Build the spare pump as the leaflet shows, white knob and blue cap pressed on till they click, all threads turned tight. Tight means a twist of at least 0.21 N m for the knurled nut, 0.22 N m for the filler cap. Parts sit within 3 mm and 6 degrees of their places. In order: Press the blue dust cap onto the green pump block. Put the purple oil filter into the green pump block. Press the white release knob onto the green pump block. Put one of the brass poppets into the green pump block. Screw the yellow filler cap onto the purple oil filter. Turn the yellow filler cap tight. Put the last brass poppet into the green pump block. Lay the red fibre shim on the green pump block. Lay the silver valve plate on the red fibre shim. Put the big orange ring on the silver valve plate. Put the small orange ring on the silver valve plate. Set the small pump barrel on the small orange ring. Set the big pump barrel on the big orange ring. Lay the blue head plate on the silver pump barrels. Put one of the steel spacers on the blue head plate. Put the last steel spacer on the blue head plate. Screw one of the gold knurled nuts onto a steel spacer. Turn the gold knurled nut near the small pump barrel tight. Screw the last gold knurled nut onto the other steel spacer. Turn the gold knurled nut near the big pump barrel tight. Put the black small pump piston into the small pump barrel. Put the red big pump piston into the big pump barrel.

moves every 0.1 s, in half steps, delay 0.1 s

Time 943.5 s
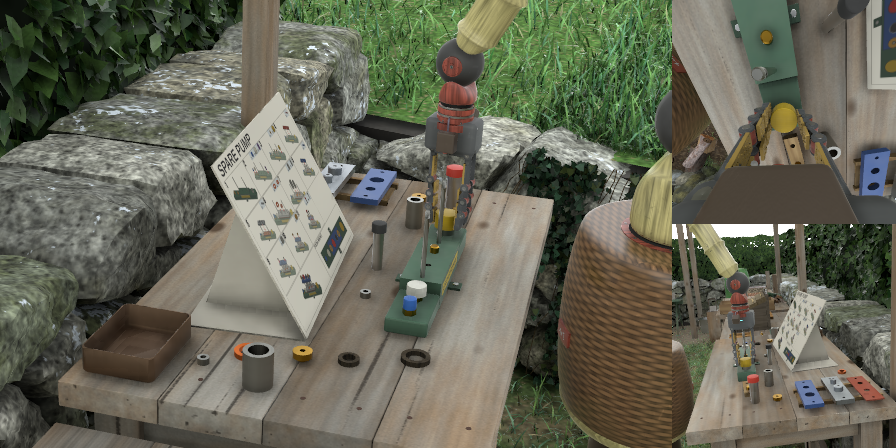C522 R558679718501600500419501559040e612524692

R507496498500612503500
R507496498500614503500
R507496498502614501500
R508496496502612501500
R507496495502612501500
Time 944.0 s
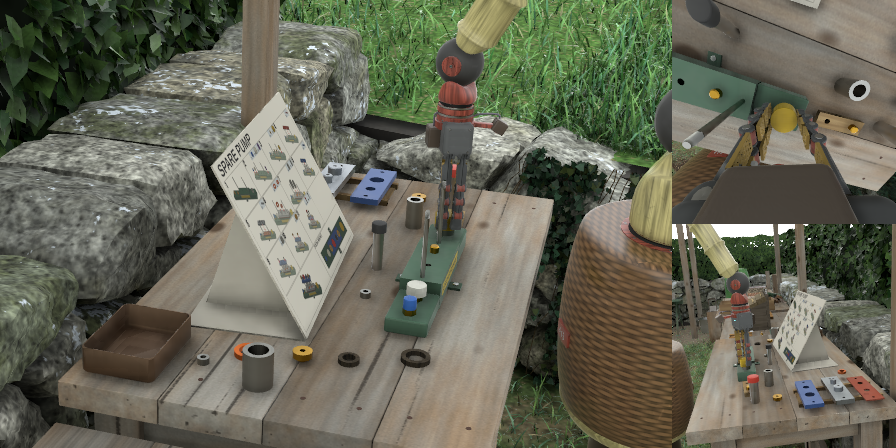C522 R558680718500600499511501599040e612524692

R507496495502612501500
R507496495500612500500
R508496493500612500500
R506496492500614500500
R506496492498614499500
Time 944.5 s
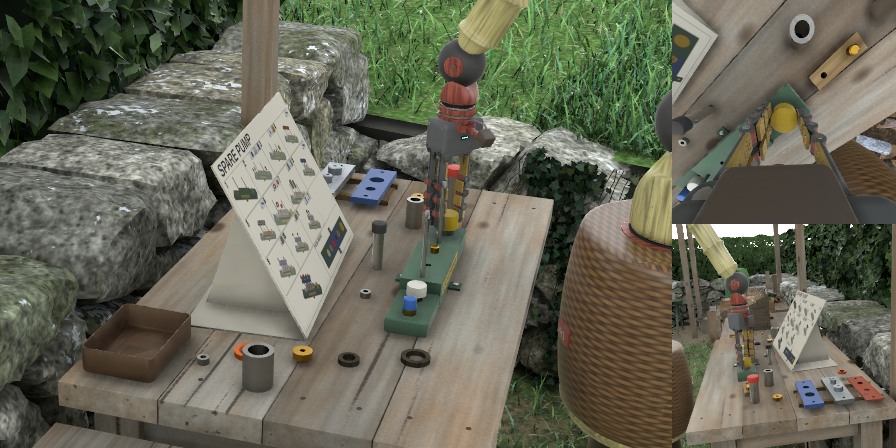C522 R559680718499600500591500541040e612524692

R506496492498612499500
R503496493499612502500
R503496493499612502500
R503494493499612502500
R503494493499612502500
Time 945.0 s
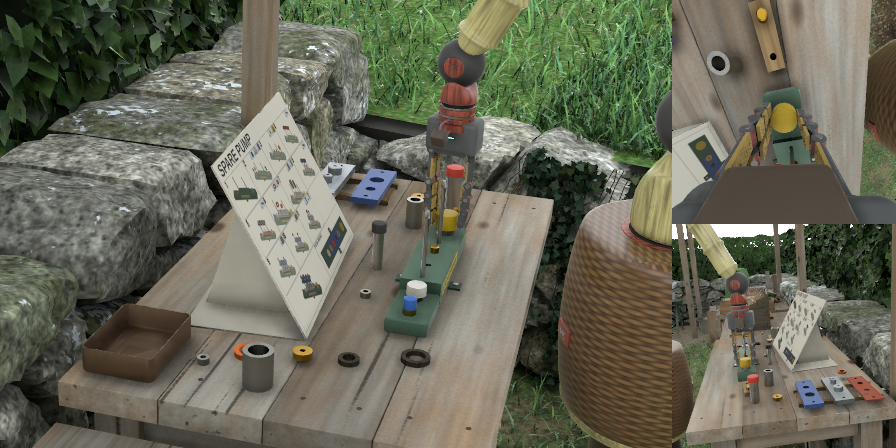C522 R559680718500600501581500442040e612524692

R502494494499612502500
R502494494499612502500
R502494494500612503500
R502494494500588503500
R501494496500544503500
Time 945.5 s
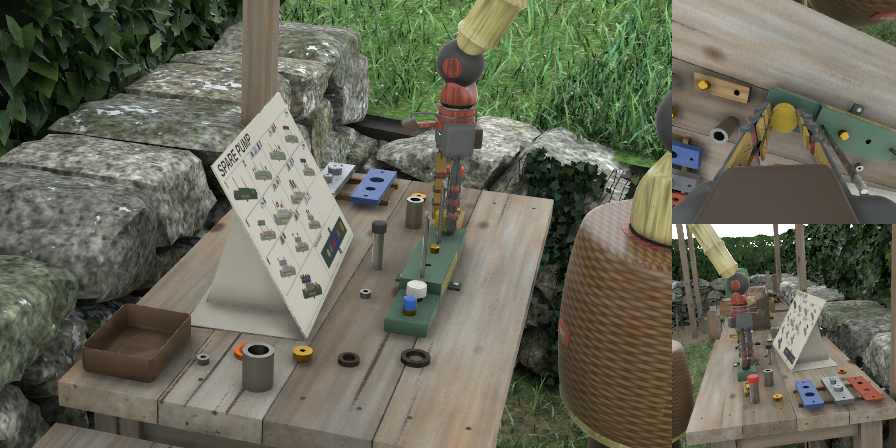C522 R559680718501600500498500400040e612524692

R501494496
hold
hold
R501494496500500503511
hold
hold
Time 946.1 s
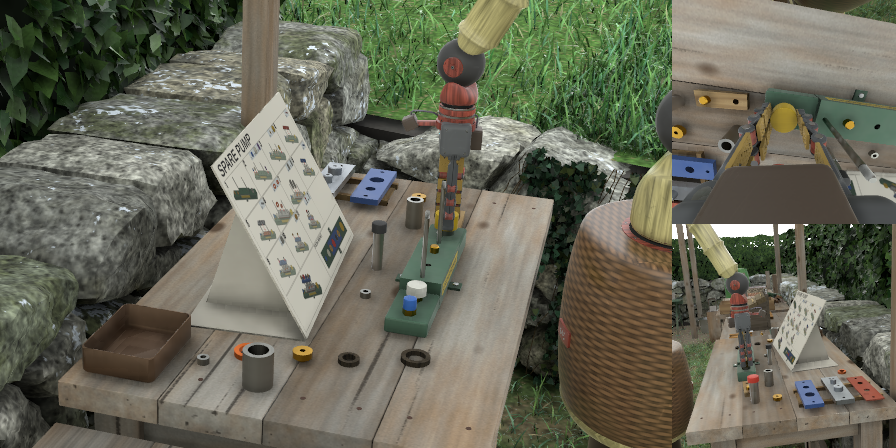C522 R559680718500600500493500400040e612524692

hold
hold
hold
R503498500500476500500
R501498498500432500500
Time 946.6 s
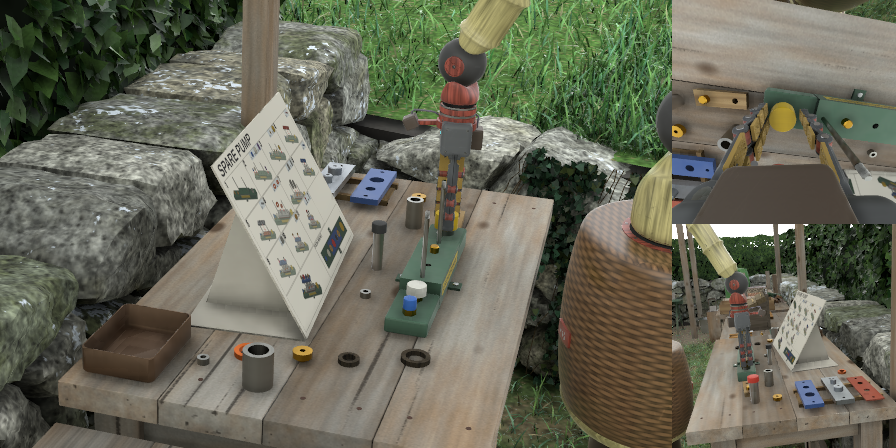C522 R559679717500600500500500400051e612524692

R501496498500400500500
R501496498500390500500
R503496500501388498500
R503498500501388498500
R503498500500390500500
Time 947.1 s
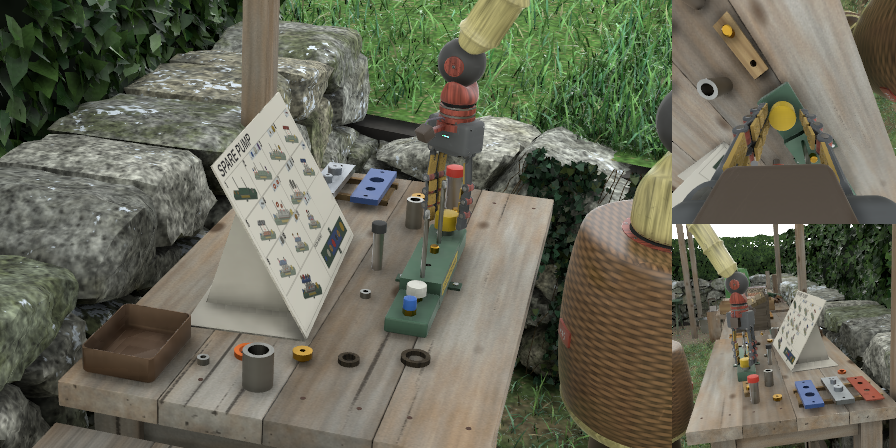C522 R559679717500600500584500445051e612524691

R503498500500390500500
R503496500500390500500
R501496498500388500500
R501496498500388500500
R501498498501390498500
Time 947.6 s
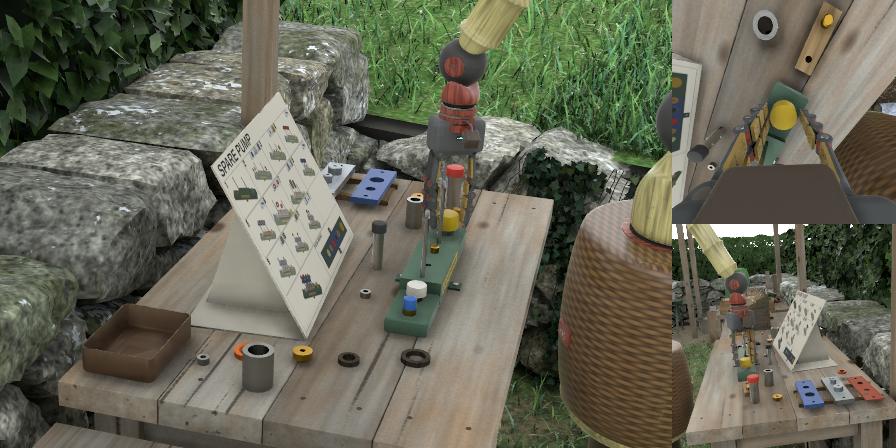C522 R559679717500600500589500545051e612524692

R502498501501390498500
R502498501500390500500
R503496500500388500500
R501496498500388500500
R501496498500390500500
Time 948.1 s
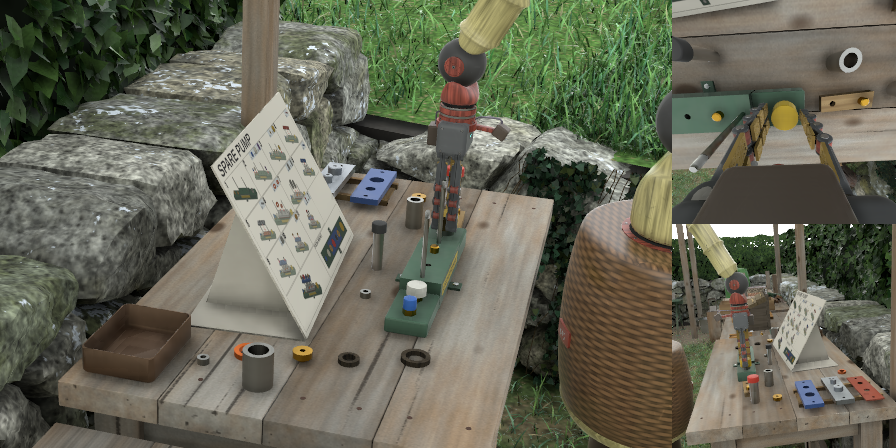C522 R559679717500600500506500600051e612524692

R501498498500390500500
R503498500501388498500
R503496500501388498500
R501496498500390500500
R501498498500390500500
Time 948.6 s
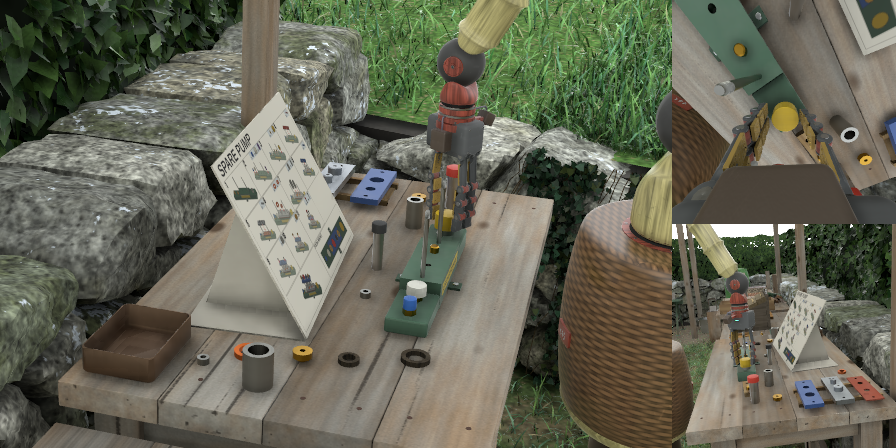C522 R559679717500600500417500556051e612524692

R503498500500390500500
R503496500500388500500
R501496498500414500500
R501496498502458501500
hold
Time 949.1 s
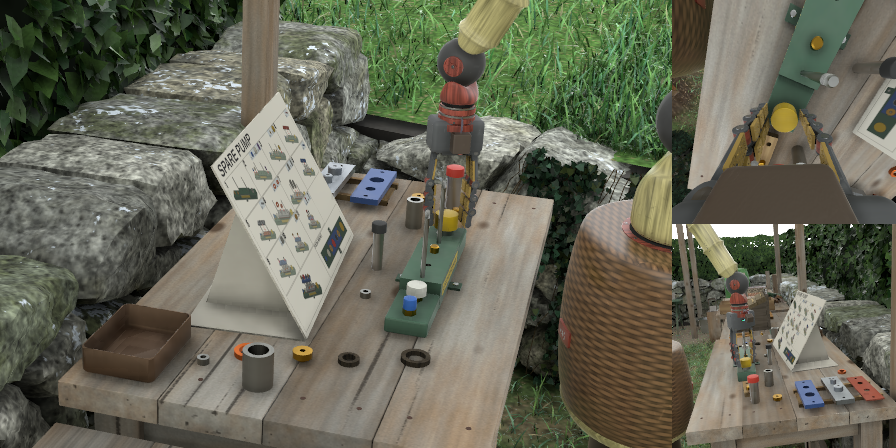C522 R559679717500600500402500478051e612524692

hold
R503498500500502500481
hold
hold
hold
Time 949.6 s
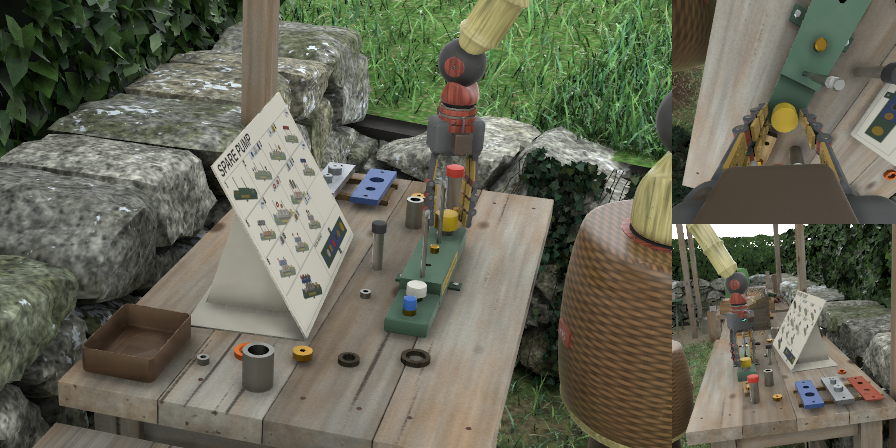C522 R559680717500600500402500479050e612524692

hold
hold
hold
hold
hold
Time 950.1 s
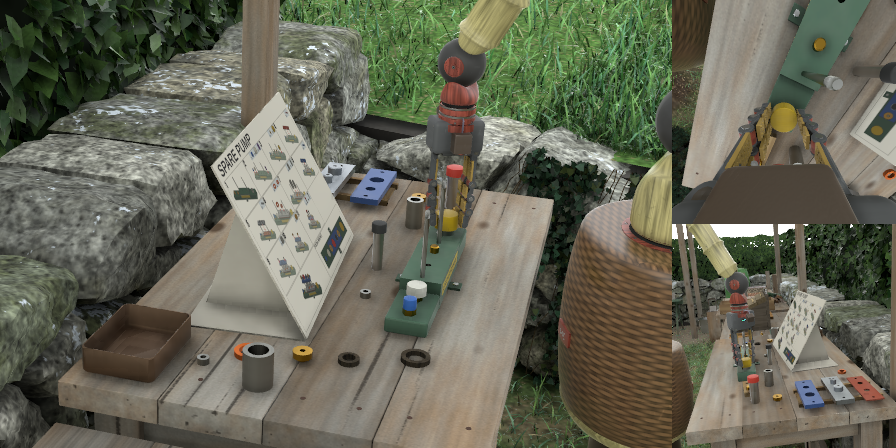C522 R559679717500600500402500479040e612524692

hold
R504496498500524500490
R504496498500568500500
R504496498500600500500
R504496498499612502500
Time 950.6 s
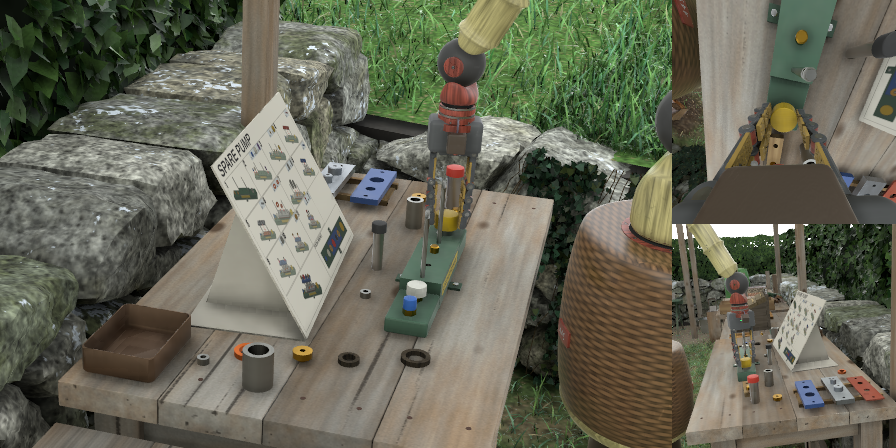C522 R559680718500600500402500521040e612524692

R506496499499612502500
R507496498499612502500
R507496498499612502500
R507496498499614502500
R508496496500614500500
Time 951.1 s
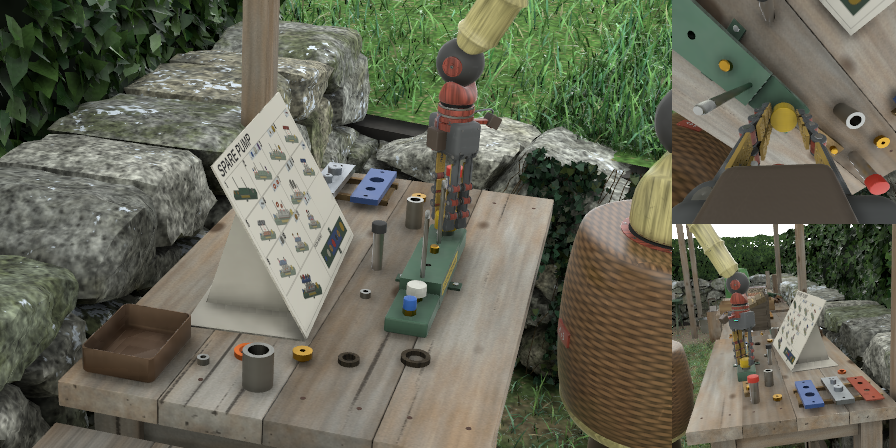C522 R558680718500600500469500595040e612524692

R507496495500612500500
R507496495500612500500
R507496495500612500500
R508496493499612502500
R506496492499614502500
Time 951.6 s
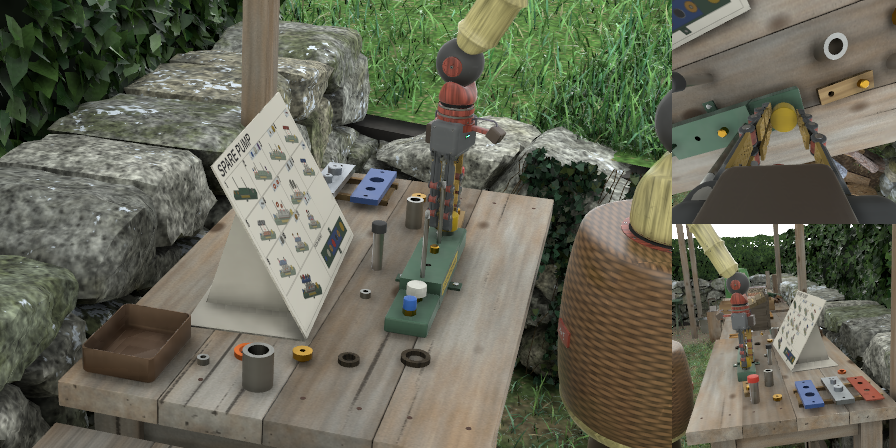C522 R559680718500600500567500575040e612524692

R506496492499614502500
R506496492499612502500
R503494493499612502500
R503494493499612502500
R503494493499612502500
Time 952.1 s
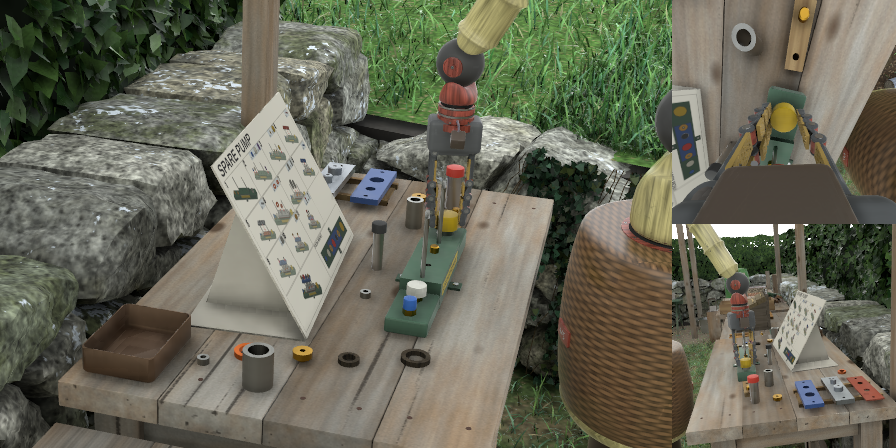C522 R559680718501600500598499480040e612524692

R503494493500612503500
R503494493500614503500
R502494494500614503500
R502494494500612503500
R502494494502612504500
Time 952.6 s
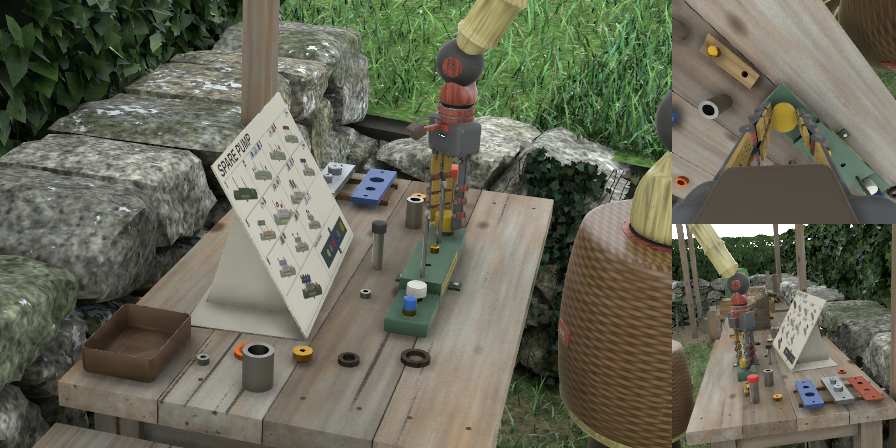C522 R559680718501600500532499405040e612524692

R501494496502588504500
R501494496500544503500
R501494496502512501500
hold
hold
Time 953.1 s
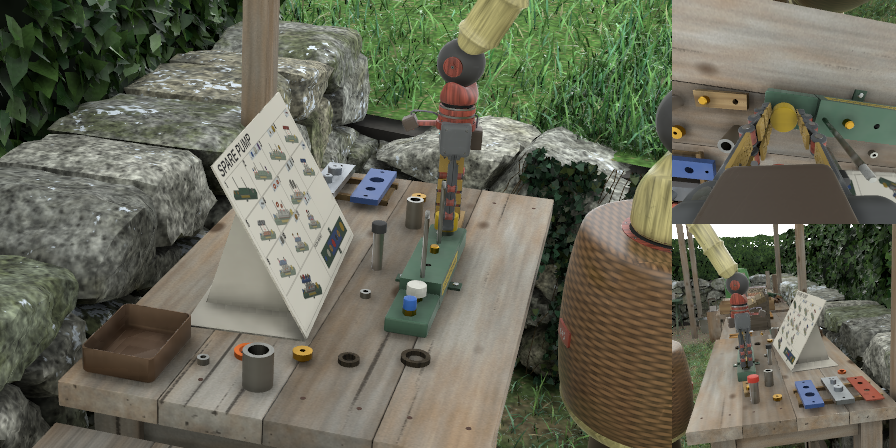C522 R559680718500600499493499400040e612524692

R501494496502500501511
hold
hold
hold
hold
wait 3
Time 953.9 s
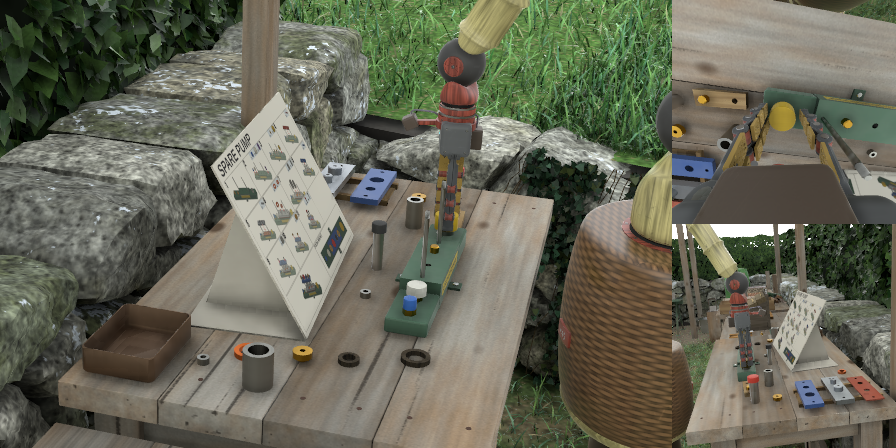C522 R559679717500600500493500400051e612524692

R503498500500476500500
R503496500500432500500
R501496498500400500500
R501496498500390500500
R503498500500388500500
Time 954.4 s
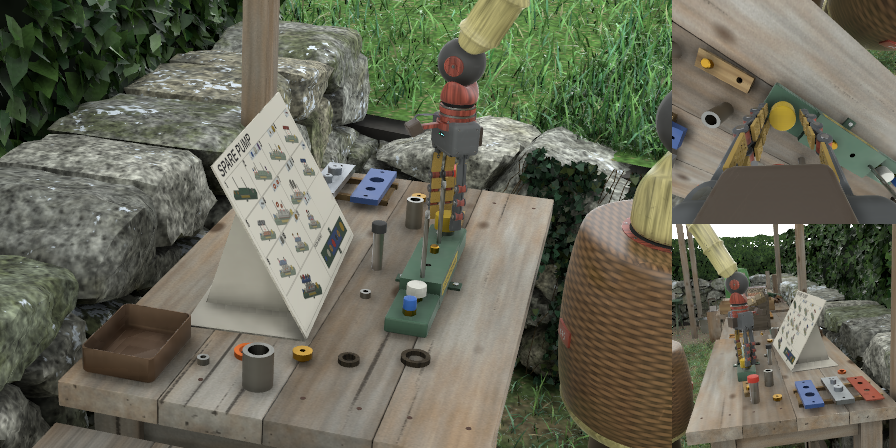C522 R559679717500600500554500416051e612524692

R503498500500388500500
R503498500500390500500
R501496498500390500500
R501496498500390500500
R503496500500390500500
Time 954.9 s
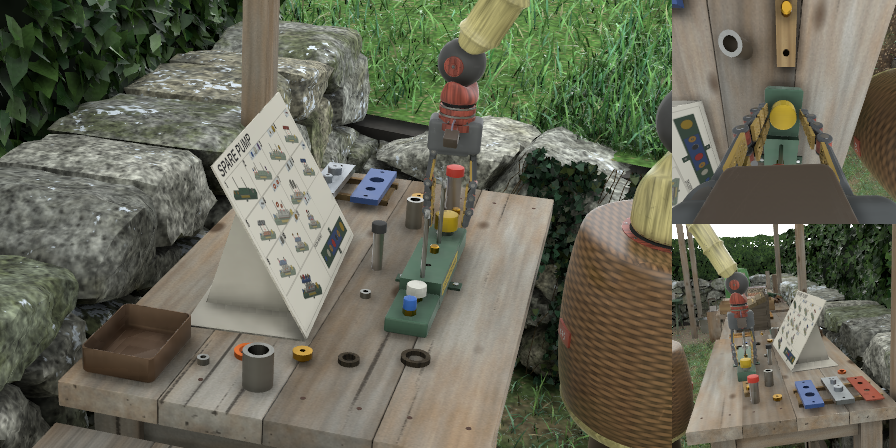C522 R559679717500600500600500504051e612524692

R503498500503388500500
R503498500503388500500
R501496498500390500500
R500496500500390500500
R503498500500388500500
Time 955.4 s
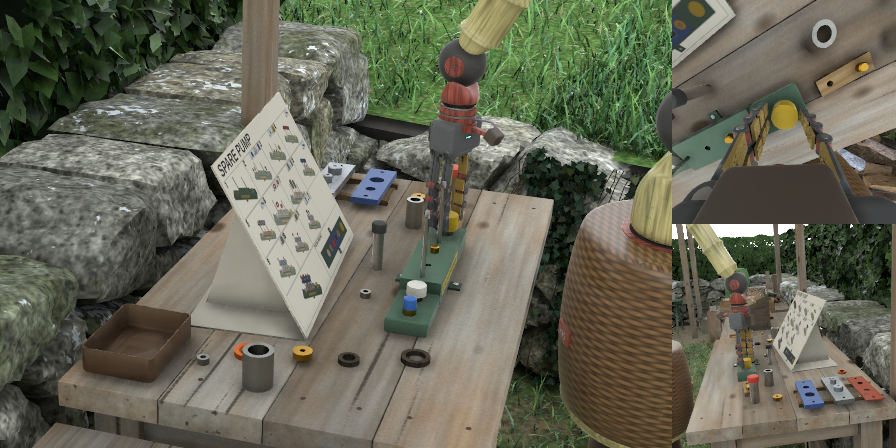C522 R559679717500600500547500588051e613524691

R503498500501388498500
R501496498501390498500
R501496498500390500500
R503498500500390500500
R503498500500388500500
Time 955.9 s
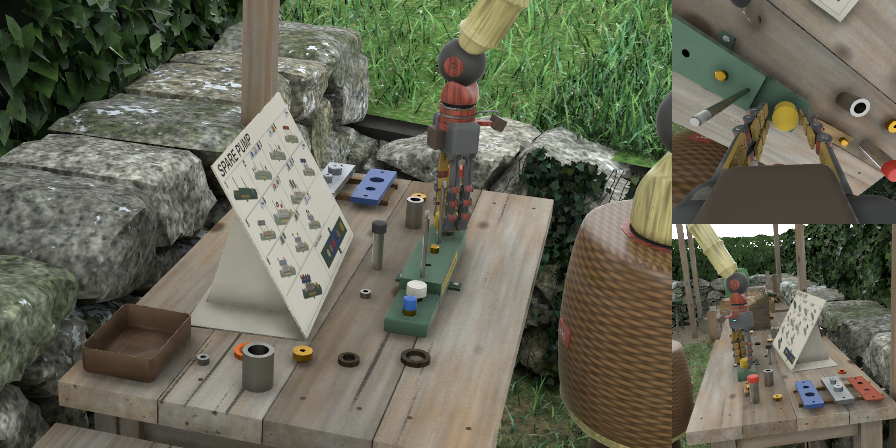C522 R559679717500600500447500585051e612524692

R501496498500388500500
R501496498501390498500
R503498500501390498500
R503498500500388500500
R501496498500414500500
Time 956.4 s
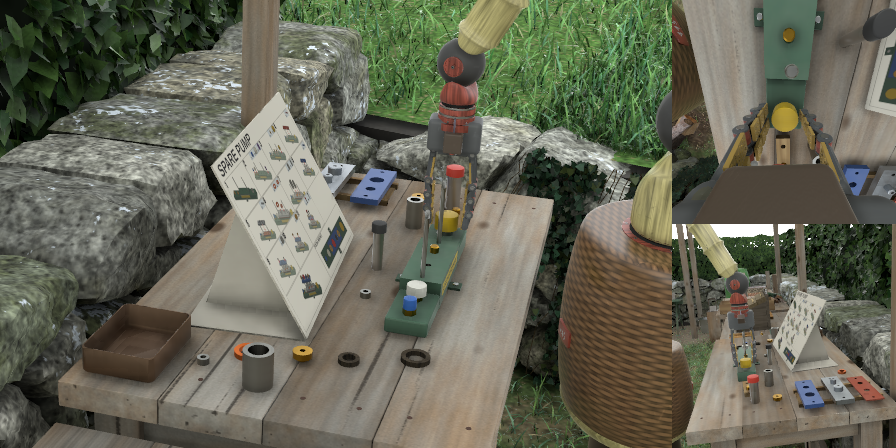C522 R559680717500600500400500497051e612524692

R501496498500458500500
hold
hold
R503498500500502500481
hold
hold
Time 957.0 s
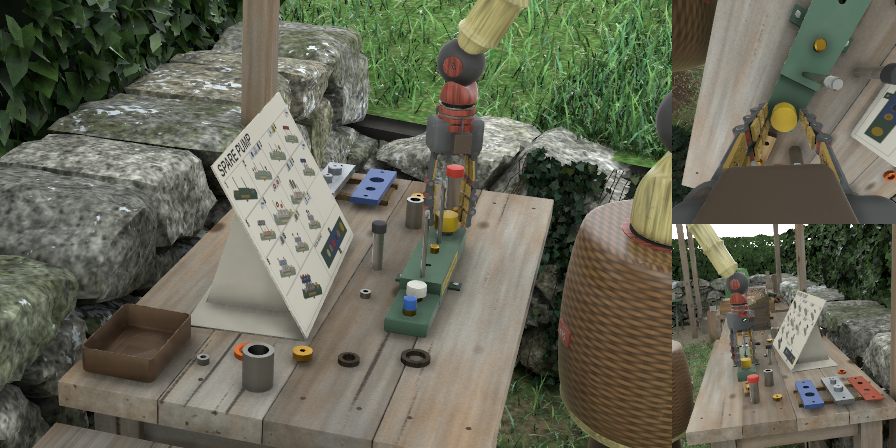C522 R559680717500600500402500478051e612524692

hold
hold
hold
hold
hold
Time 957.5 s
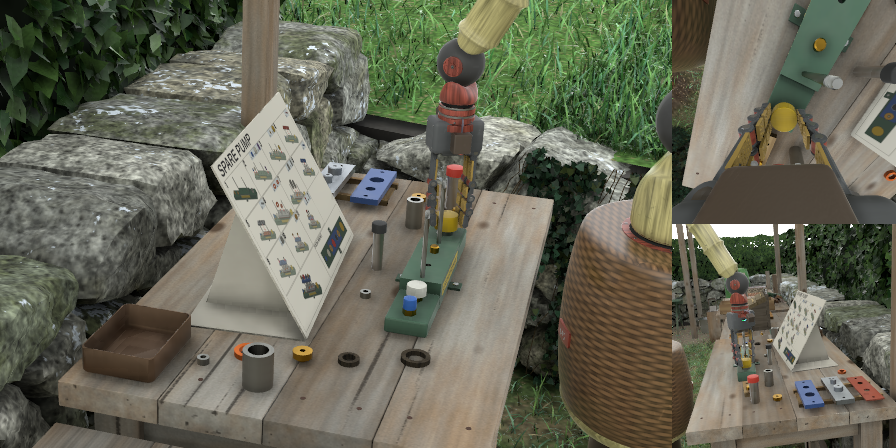C522 R559680717500600500402500479041e612524692

R504496498502524501500
R504496498502568501500
R504496498499600502500
R504496498499612502500
R504496498499612502500
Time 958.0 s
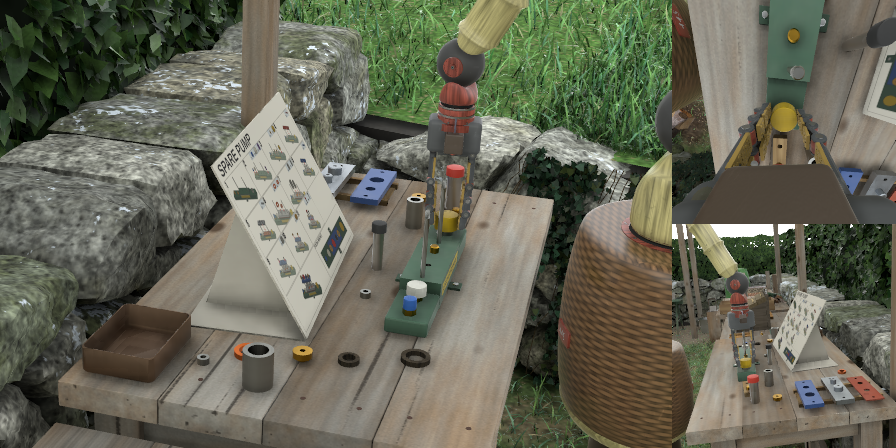C522 R559680717500600500405500531040e612524692

R506496499500612503500
R507496498500614503500
R507496498502614501500
R507496498502612501500
R508496496502612501500
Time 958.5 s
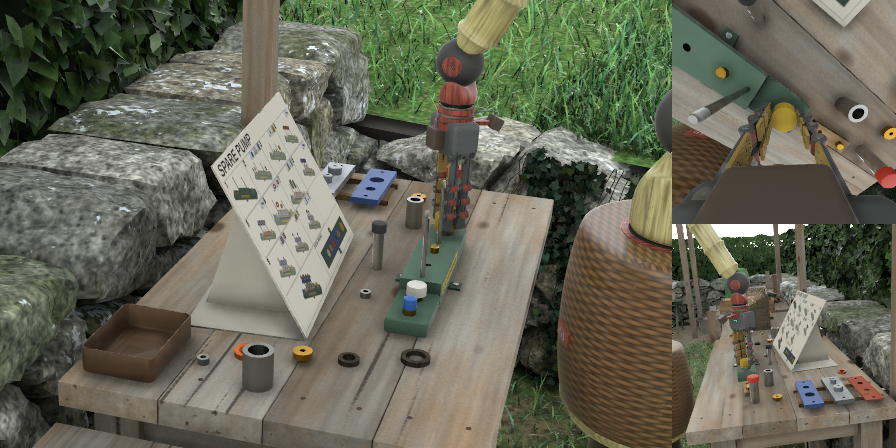C522 R558680718500600500479500598040e612524692

R507496495500614500500
R507496495500614500500
R507496495500612500500
R508496493500612500500
R506496492498612499500
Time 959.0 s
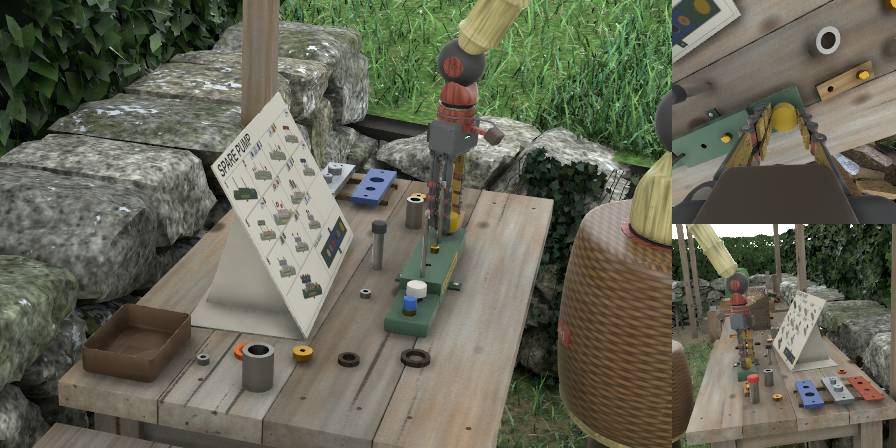C522 R558680718499600500574500567040e613524691

R506494492497612500500
R506494492497612500500
R503494493497612500500
R504494495499614502500
R504494495500616500500
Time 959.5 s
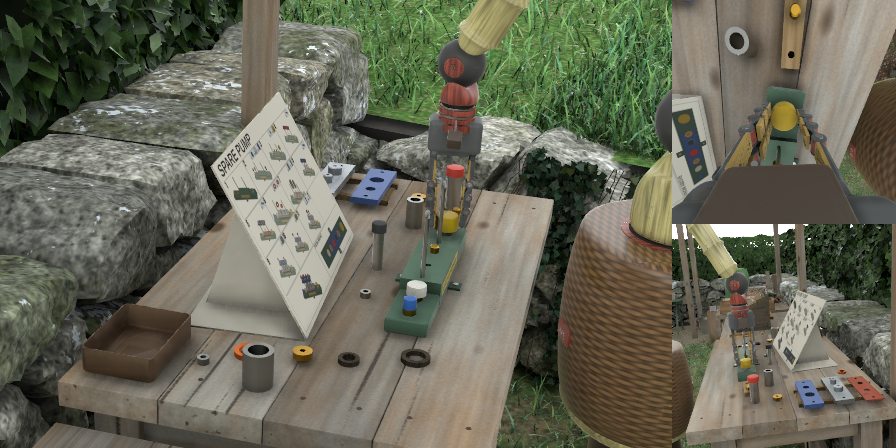C522 R559680718500600500596500472040e612524691

R504494498500618500500
R505494497499618502500
R507496498500618503500
R510496498499620502500
R505496497498594499500
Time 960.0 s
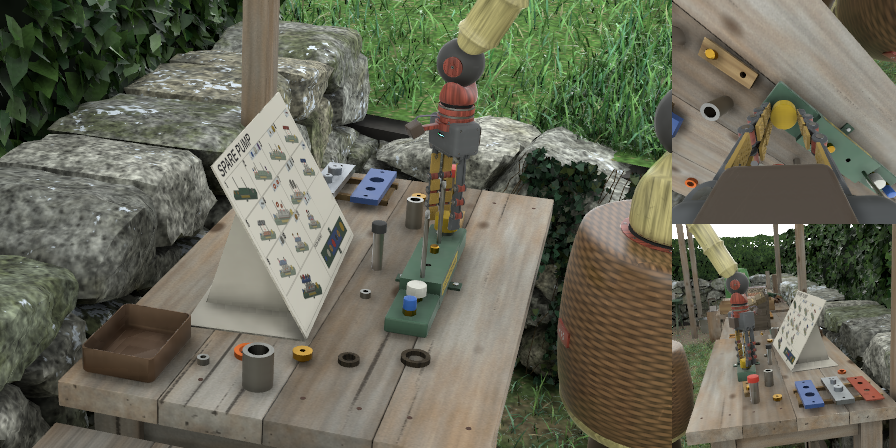C522 R559679718500600500524500403041e613524692

R507498495500550500500
hold
hold
R504498495500504500511
hold
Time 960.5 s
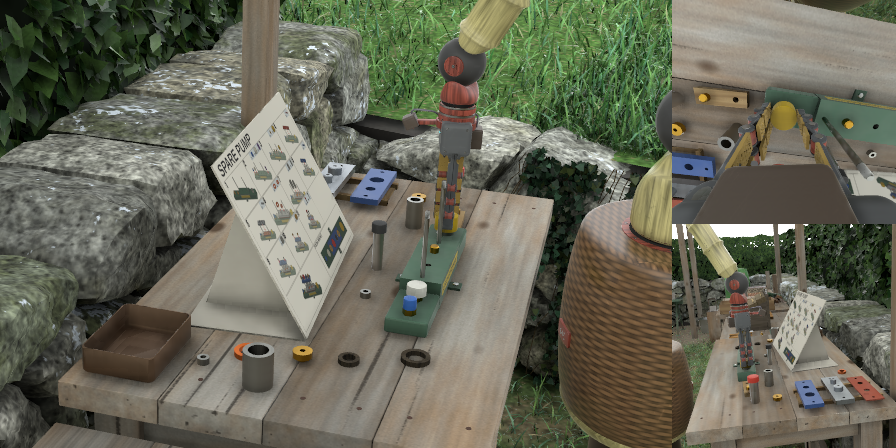C522 R559679718500600500494500400040e613524692

hold
hold
hold
hold
hold
R502496501
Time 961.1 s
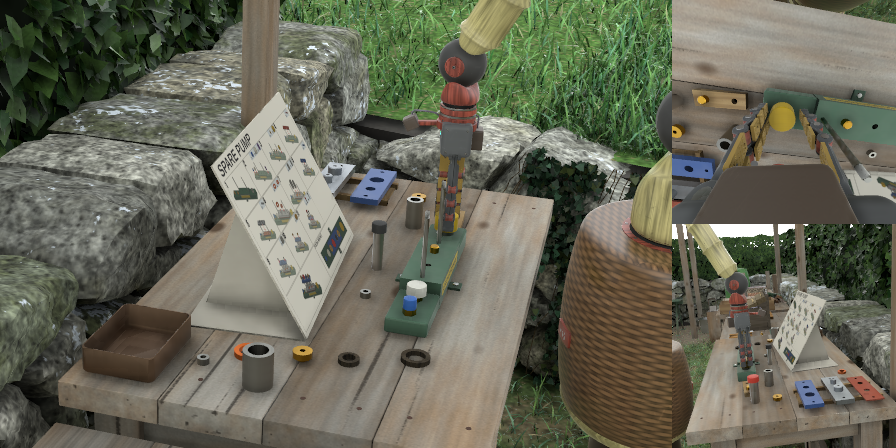C522 R559680717500600500493500400051e613524691

hold
hold
hold
R501470498
R502444501500498500485
R505430509500488500500
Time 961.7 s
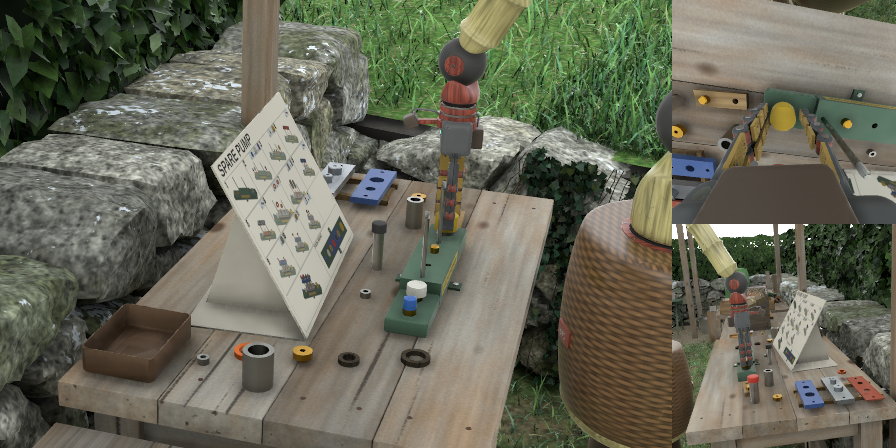C522 R559676718499600500493500400051e617521690

R509432520501478498500
R510448536501464498500
R511474547500452500500
R513504557500442500500
R514522562501434498500
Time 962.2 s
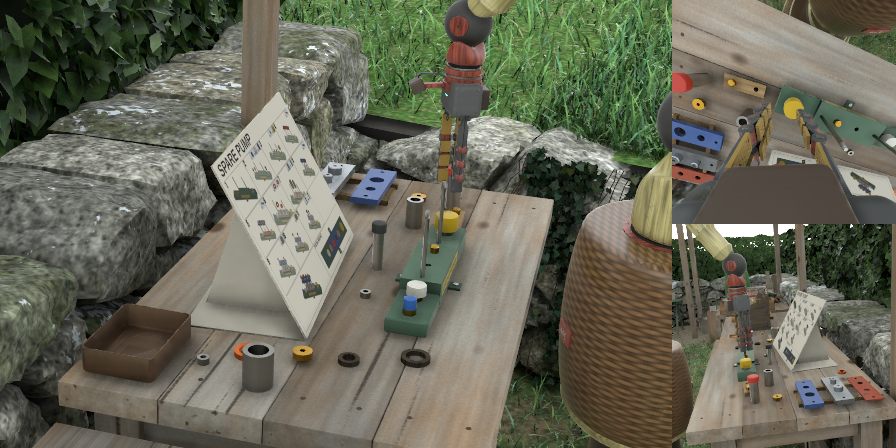C522 R561664726499600500524500403036e622519690

R516530569501426498500
R518534573501420498500
R521534573503420500500
R519532569503424500500
R515530561503434500500
